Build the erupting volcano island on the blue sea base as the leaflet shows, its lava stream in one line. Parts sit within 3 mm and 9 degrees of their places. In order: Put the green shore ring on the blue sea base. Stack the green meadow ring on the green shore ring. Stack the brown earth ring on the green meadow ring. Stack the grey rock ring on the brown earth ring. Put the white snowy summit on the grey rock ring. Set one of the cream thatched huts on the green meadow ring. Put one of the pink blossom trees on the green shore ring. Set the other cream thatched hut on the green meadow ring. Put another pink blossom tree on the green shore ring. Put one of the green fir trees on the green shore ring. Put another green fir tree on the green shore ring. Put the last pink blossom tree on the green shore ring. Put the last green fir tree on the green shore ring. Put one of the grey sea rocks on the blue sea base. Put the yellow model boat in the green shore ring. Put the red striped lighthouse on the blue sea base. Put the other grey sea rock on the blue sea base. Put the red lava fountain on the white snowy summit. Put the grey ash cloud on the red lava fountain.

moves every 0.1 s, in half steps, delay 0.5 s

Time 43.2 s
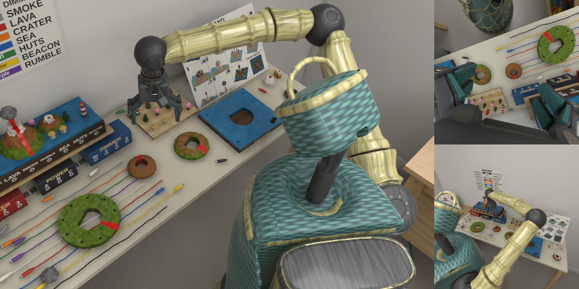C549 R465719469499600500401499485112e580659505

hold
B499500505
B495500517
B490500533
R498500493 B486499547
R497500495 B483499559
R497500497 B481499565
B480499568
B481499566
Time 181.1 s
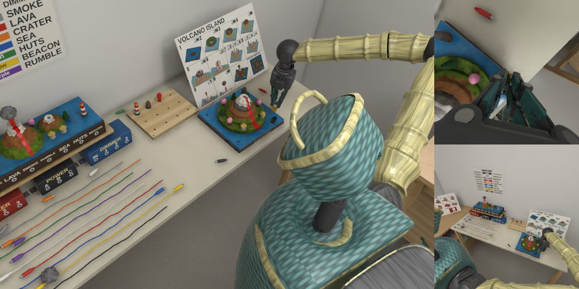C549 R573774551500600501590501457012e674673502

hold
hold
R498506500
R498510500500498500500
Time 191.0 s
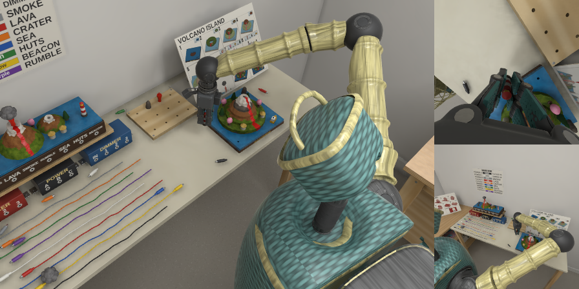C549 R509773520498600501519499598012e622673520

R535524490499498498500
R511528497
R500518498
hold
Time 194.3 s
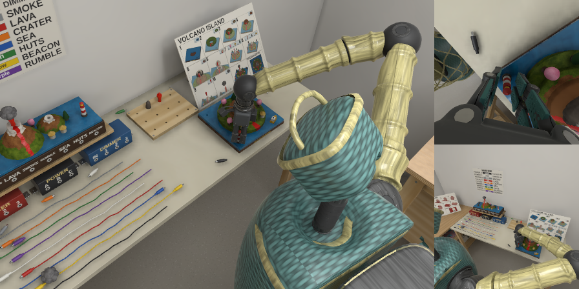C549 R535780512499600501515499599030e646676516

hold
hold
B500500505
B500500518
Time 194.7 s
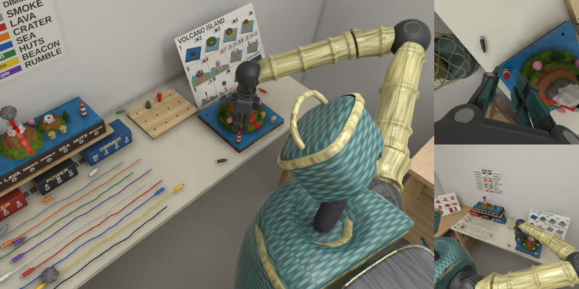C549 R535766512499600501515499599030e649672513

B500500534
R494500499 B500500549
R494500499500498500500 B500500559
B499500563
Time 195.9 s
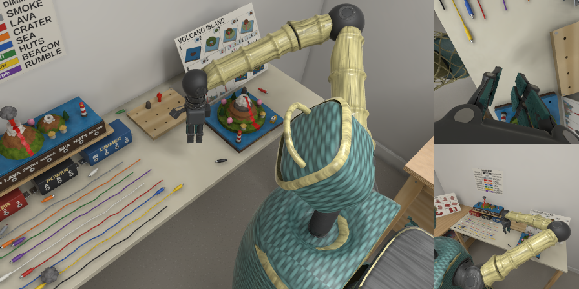C549 R490765494499600501484499599030e599671529

hold
hold
R490502514
R476506531
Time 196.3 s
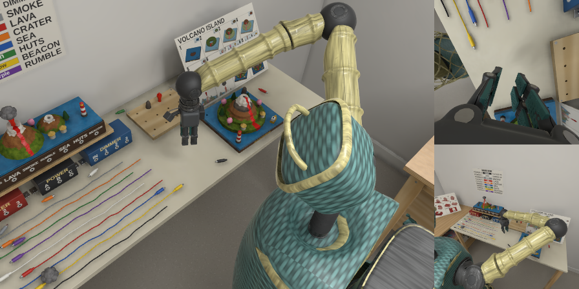C549 R489765493499600501484499599030e597671529

R460510552500498500500
R450514568
R446516575500498500500
R443514579500496500500
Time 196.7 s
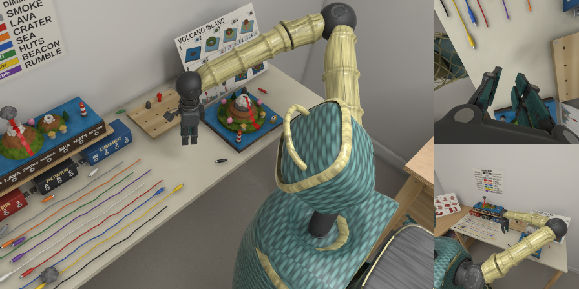C549 R489765493499600501484499599030e598671529

R441514578
R441514578502496500506
R441516578
R441516580501496502500
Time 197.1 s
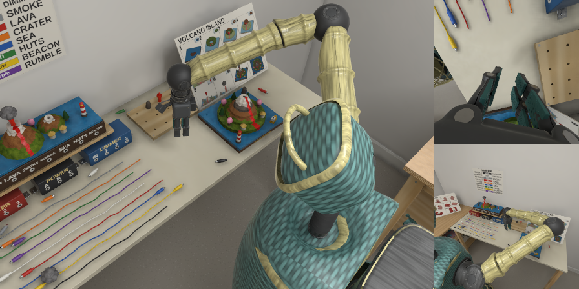C549 R479768509499600500483500598030e591674530

R441516580
R443516579502496500500
R442518576502496500500
R444520575
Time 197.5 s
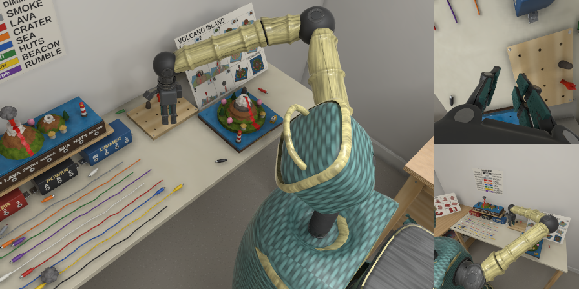C549 R466771526500600500480500598036e581677531

R456524559501498502500
R471526542
R483526520
R492526506502500500500
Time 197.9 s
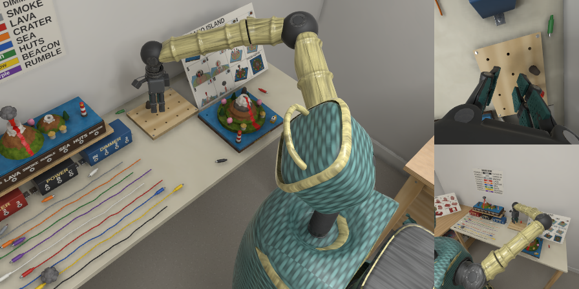C549 R456774542500600500477500597036e572681531

R499516498
hold
hold
hold
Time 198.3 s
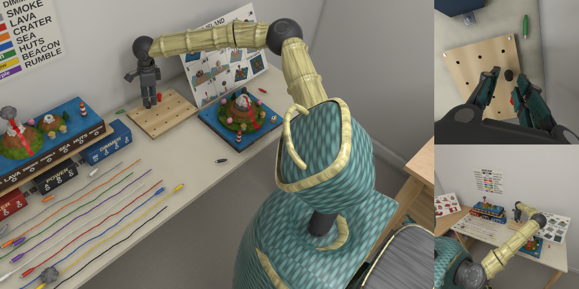C549 R448780554499600500476500597036e561688531

R500510500
R500520500
R498524500
R499518498
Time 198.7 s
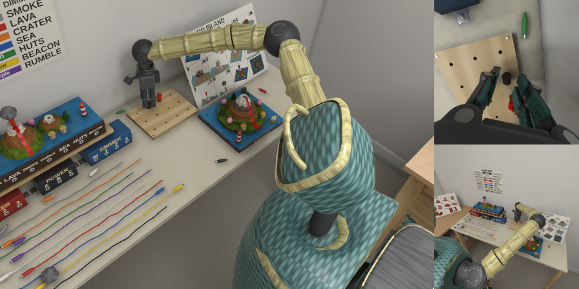C549 R447783554499600500476500597036e560690531

R499510498
R500504498
hold
hold
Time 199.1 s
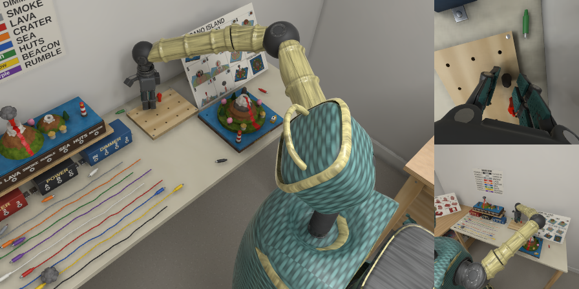C549 R447786555499600500476500597036e559691531

R498500500500500500477
hold
hold
R500498498
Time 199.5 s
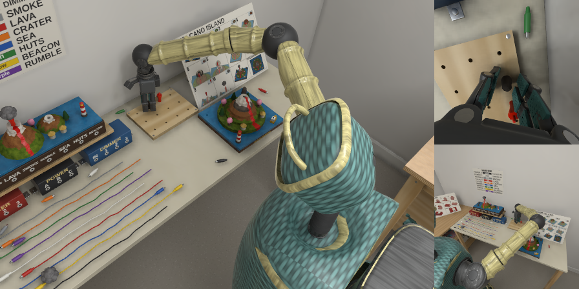C549 R447788554499600500476499597036e559692531

R500496498
R500484500
R500470500500500500495
R505454497
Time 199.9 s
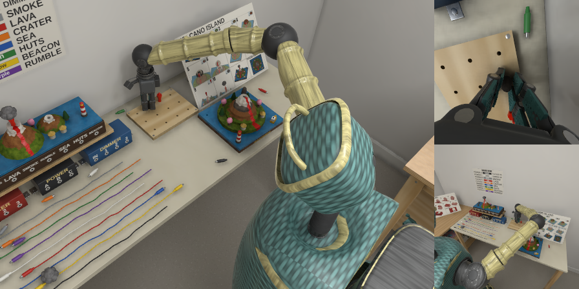C549 R447788554499600500476500597017e558692531

R516446496
R543450494
R568464490
R586478486498502500500
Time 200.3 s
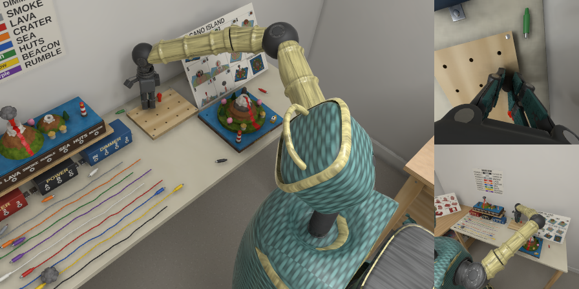C549 R447786555499600500476500597017e559692531

R595488484e598494514
R598494485
R600500486499502498500
R600502486
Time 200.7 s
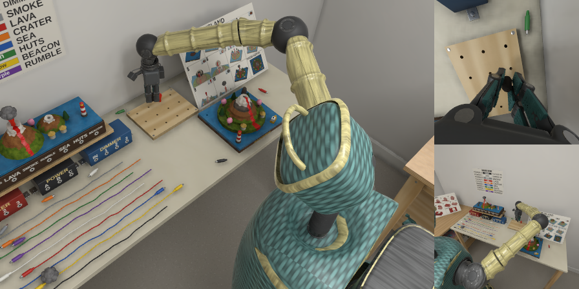C549 R453776553499600501476499597017e565686531

R600502486500502498500
R598504485
R592508486498502500500
R573514487
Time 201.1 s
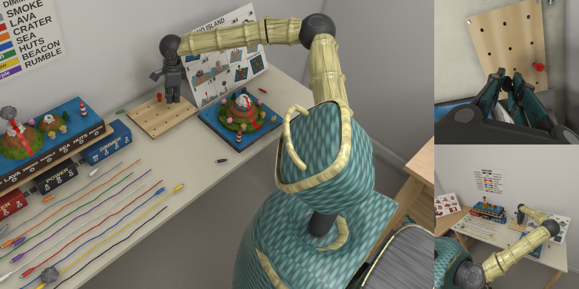C549 R474774550498600501477499597017e587684534

R553520493
R528524497
R509524498
R500516498
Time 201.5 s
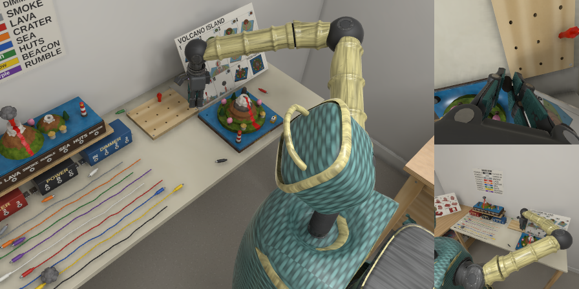C549 R496774546498600501479499598017e609685533

hold
hold
hold
hold
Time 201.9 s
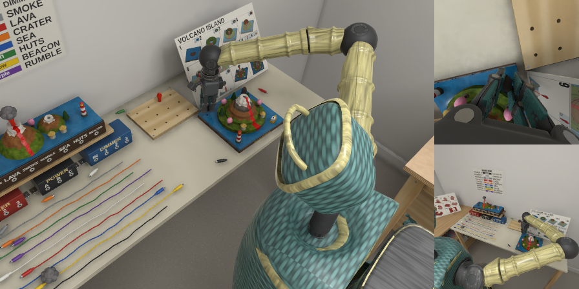C549 R505779545499600500479500598017e621689532

R496500499
R497502497502500499500
R499508498504502499500
R499510498
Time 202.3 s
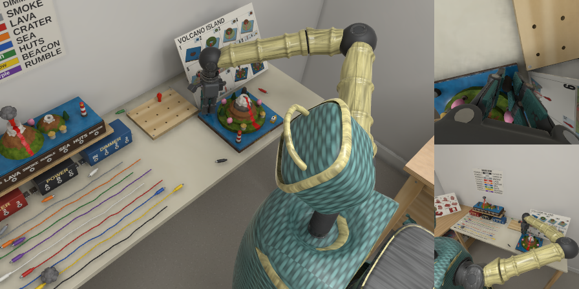C549 R505781545499600500479500598017e621690533

R500510498502500500500
R500510498
R500510498
R498506500
hold
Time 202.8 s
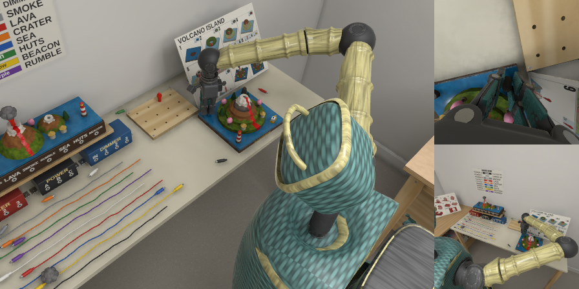C549 R505782545499600501480499598017e620689533

R500500498
hold
hold
R500498500
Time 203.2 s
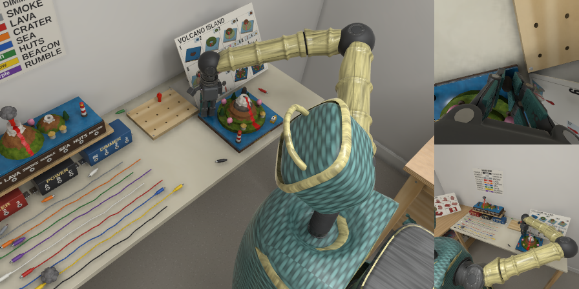C549 R505784544499600502480498598017e619690533

hold
R498498500
hold
hold
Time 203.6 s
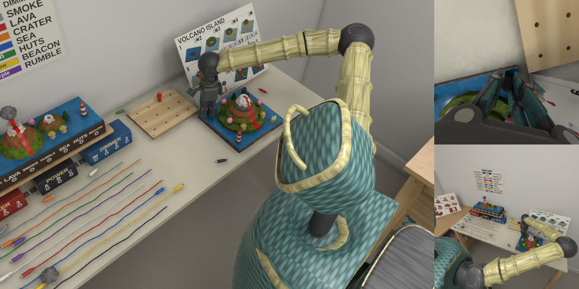C549 R505784545499600502480498598017e619690533

hold
R500504500
R500508500
R499508498
R499504498500500500516
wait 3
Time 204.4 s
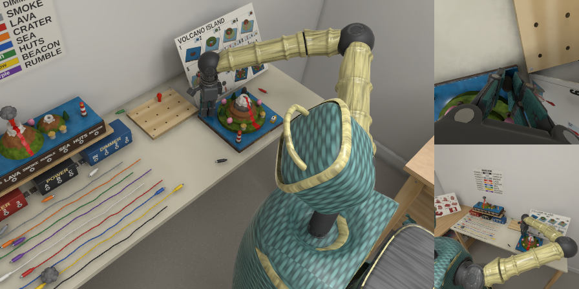C549 R505785545499600502480498598017e619690533

R500496500
R500478500
R498456500e507496498
R489428501
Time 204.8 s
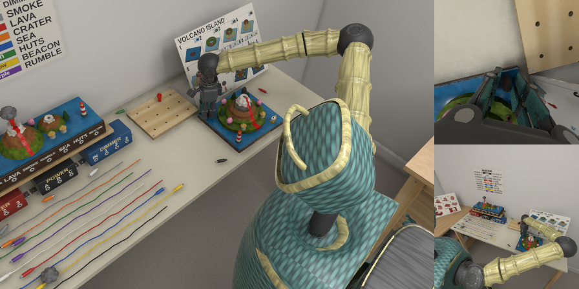C549 R505786545499600502480498598034e619690533

R480410507
R462408513500498500500
R441420520500496498500
R421448528499494498500
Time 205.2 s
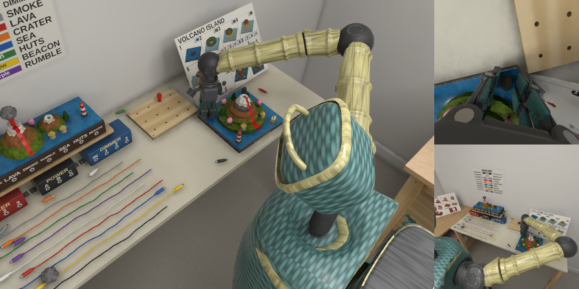C549 R505784545499600502480498598034e619690533

R407474533498494500503
R402500538500494500500
R402516538500492500500
R403526536500492502500
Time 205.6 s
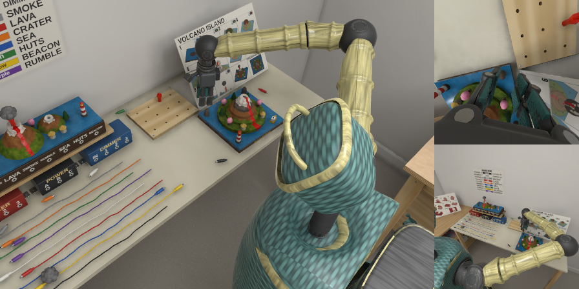C549 R500766547499600502479498598034e618685532

R405532534501494502500
R416542531501496502500
R433550522501496502500
R462550513
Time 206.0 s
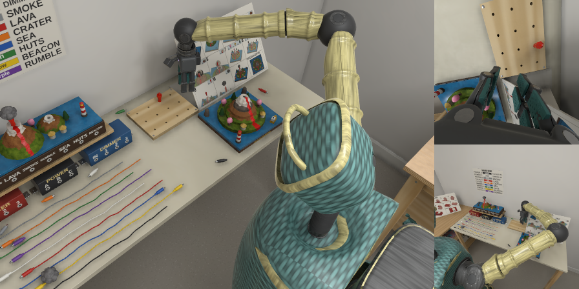C549 R482759554500600501475499597037e597679532

R488540505
R501522502
hold
R500502498
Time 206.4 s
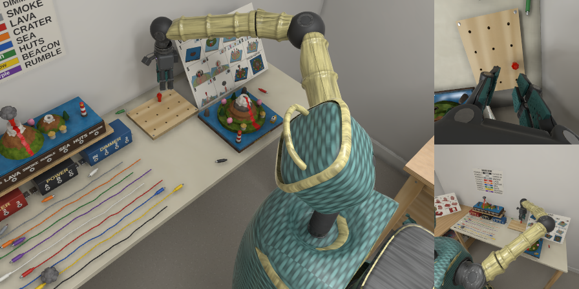C549 R462766562500600499470500595037e575683532

hold
hold
R502500500
R502500500
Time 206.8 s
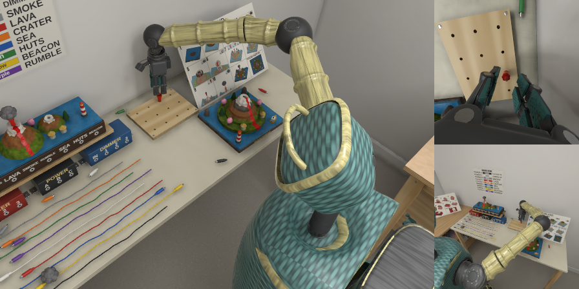C549 R457774564499600500469500595037e569687532

R502500499
hold
hold
hold
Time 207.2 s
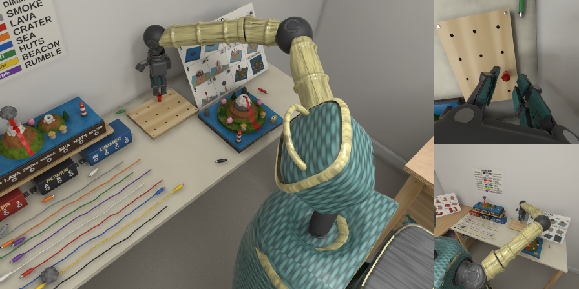C549 R457774564499600500469499595037e569687532

R500516500
R500532500
R499542498500500498500
R499538498
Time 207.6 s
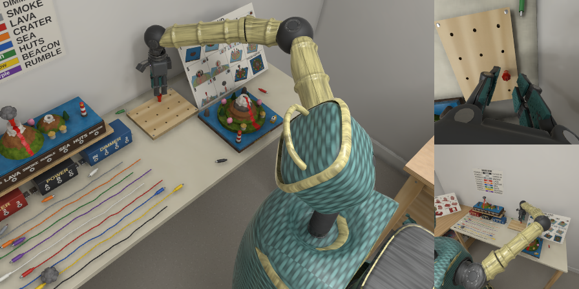C549 R457775564499600500469499595037e570687532

R499528498
R500520498
R500512500
R498506500
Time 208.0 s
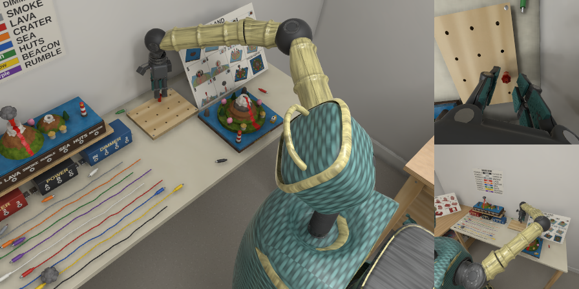C549 R457779564499600500469499595037e569689533

R497500497
hold
R500498498500498500475
R500498500
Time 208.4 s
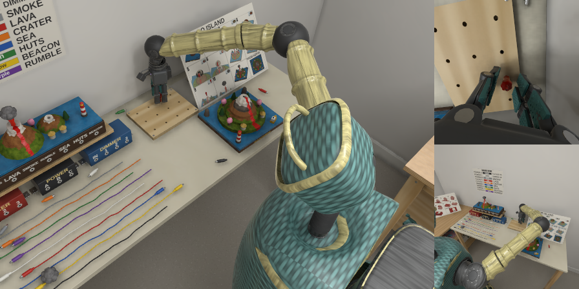C549 R457786564500600500469500595037e567692533

R502498500
hold
R500496500
R500484500
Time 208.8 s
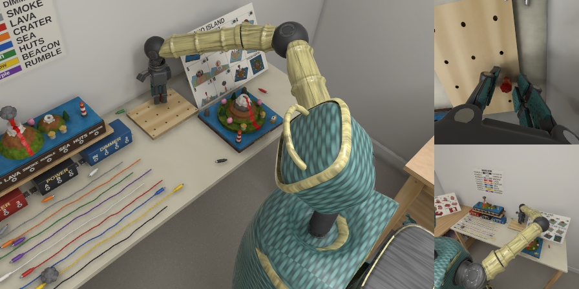C549 R457786564500600501469499595036e567692533

R500466498
R502444499
R507426498
R516410496
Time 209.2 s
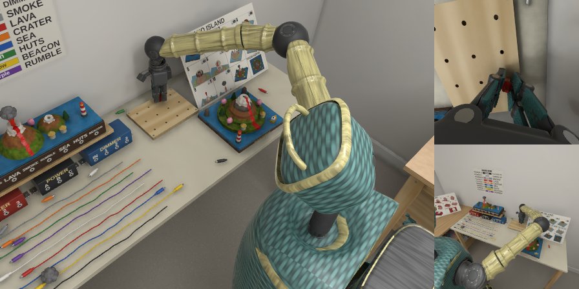C549 R457786564500600500468500595016e567692533

R525402492
R538404489500496500500
R553414486500494500500
R574432485499492498500
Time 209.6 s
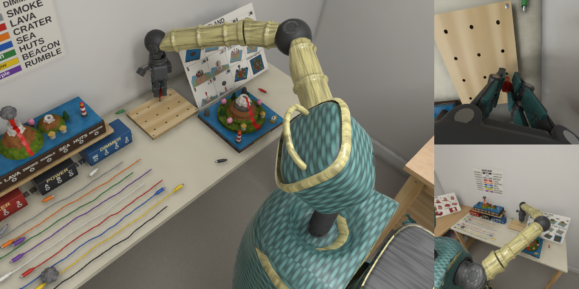C549 R457777564499600501468499595016e569689533

R587450482499492498500
R596472480498492500500
R600488477498492500500
R604494478499490498500e607522502
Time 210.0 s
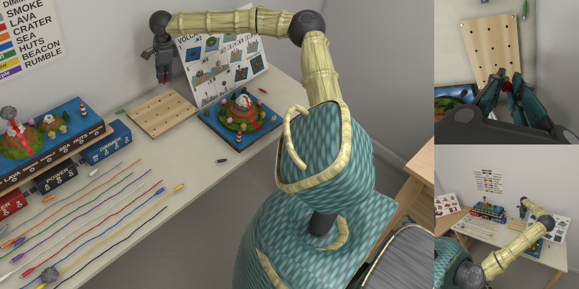C549 R464757562499600501467498594016e577680532

R605494477499490498500
R605496477499492498500
R605496477499492498500
R605496477499492498500
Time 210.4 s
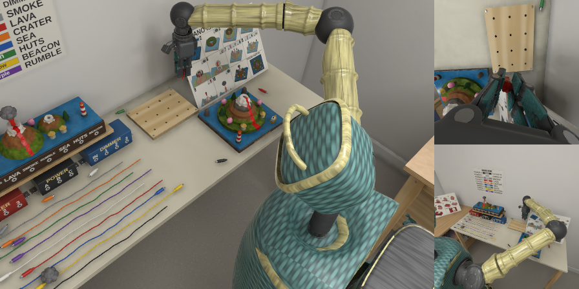C549 R483747558498600501461498592016e598676531

R602498478499492498500
R602500478499492498500
R598502477499492498500
R581508481
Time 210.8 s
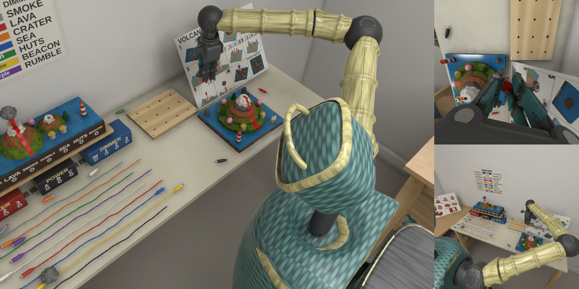C549 R506746553499600501455498589016e622681530

R559516486499498498500
R531524493
R509526498
R499518498
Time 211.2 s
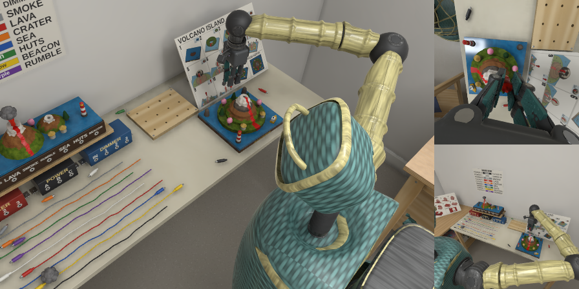C549 R529746547499600501449499586016e645692525

hold
hold
hold
hold
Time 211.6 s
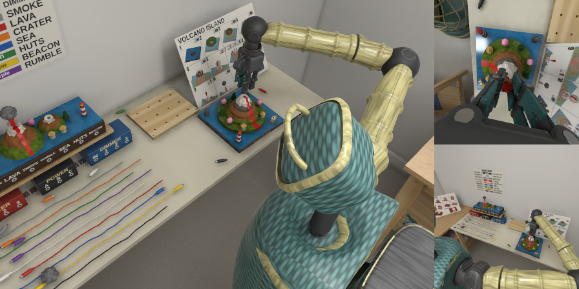C549 R539750545499600500448499585016e657702522

hold
R499498498
R497498497
hold
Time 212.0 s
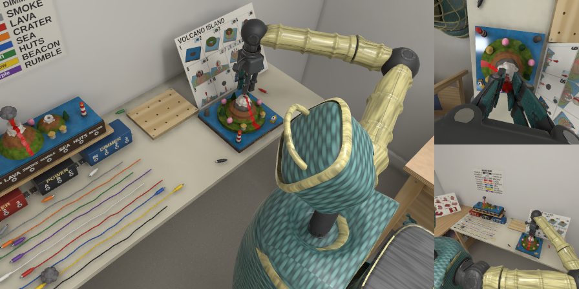C549 R539751545499600500448500585016e657702522

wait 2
R500502500502500500500
R500506500504500499500
R500508498
R500508498
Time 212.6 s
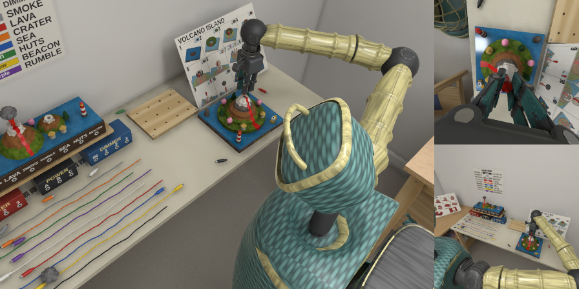C549 R539751545500600500448500585016e657702522

R500508498
R500508498
R500508498
R498506500
R498504500
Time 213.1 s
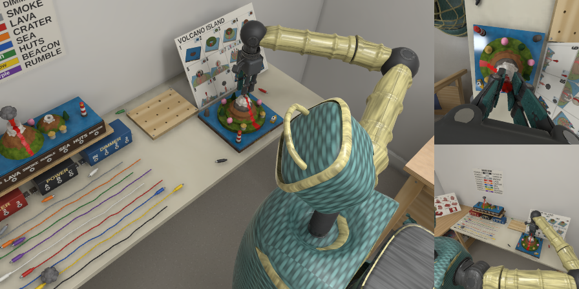C549 R539753545500600502448498585016e657702522

hold
hold
R500498498
R500500498
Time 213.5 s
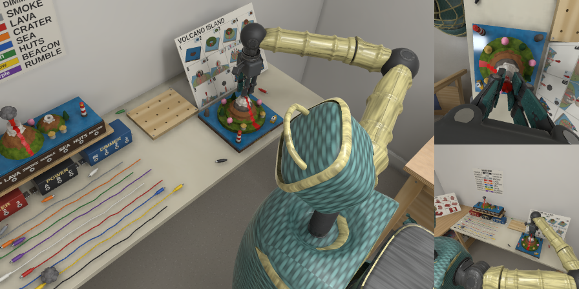C549 R539755545500600502448498585016e657703522

R500506498
R500514498
R500512500
R500504500500500500518
hold
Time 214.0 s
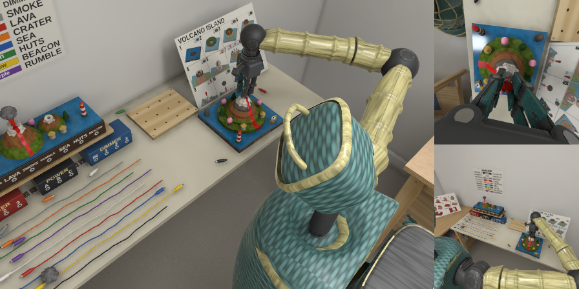C549 R539755545500600502448498585016e657703522

hold
hold
R499496498
R499478498
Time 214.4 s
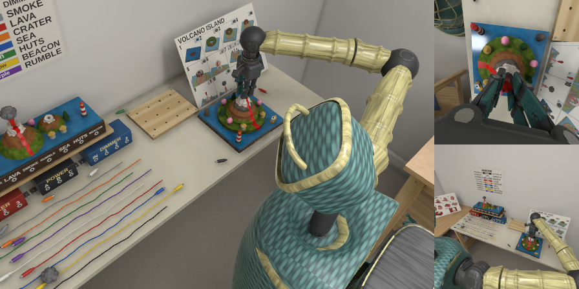C549 R539757545500600502448498585016e657704522

R500456498
R499444498
R495446495
R479462478
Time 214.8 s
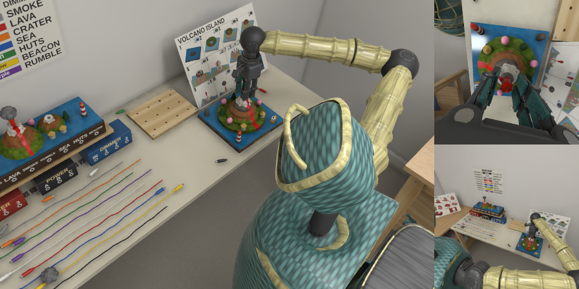C549 R539758545500600502448498585034e657704522

R462482455e473474510
R445498433
R433506420498500501500
R430510415
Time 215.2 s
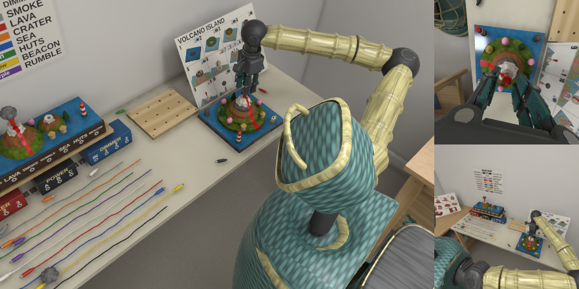C549 R539750545500600502448498585034e657702522

R430512415
R430514415497500503500
R429516414
R429516414497498503500e417462510
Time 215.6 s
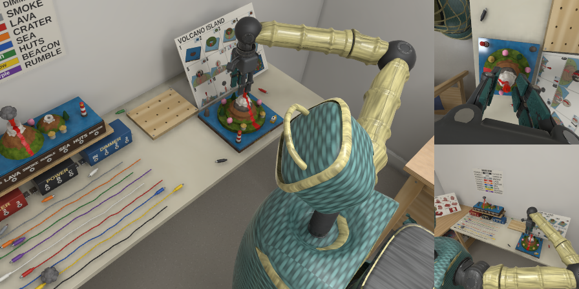C549 R532745536500600502448498585034e651696524

R429516414497498503500
R429516414
R429516414497500505500
R429514414
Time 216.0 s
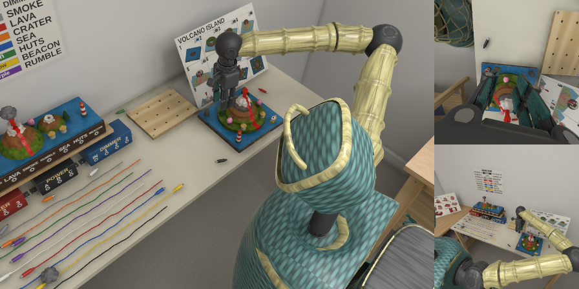C549 R516748518499600501448499585034e636684527

R430514415497500503500
R430516415497500503500e399478493
R430516417
R430516417497498505500
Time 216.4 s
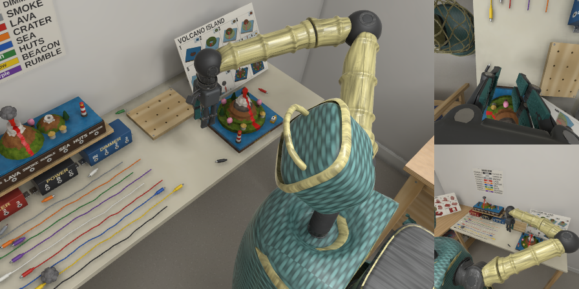C549 R500751500498600500447499585034e616675529

R429514414497498505534
R429514414
R428514416497500503500
R428516416497500505500
